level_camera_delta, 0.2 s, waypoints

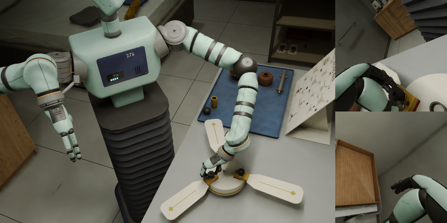R -307 602 559, 0 100 0, 38 0 -93, 81, tips 13 -10 103, 18 89 104, 3 90 105. L 73 1034 751, 1 100 1, 96 -1 28, 26, tips 12 -20 104, 18 -58 105, 3 -59 105. Base. Camera 1938, -6 67 74, 100 10 0

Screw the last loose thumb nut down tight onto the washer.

R500500500500500500500 L500499501499479500495t500498500i500503500m500503500
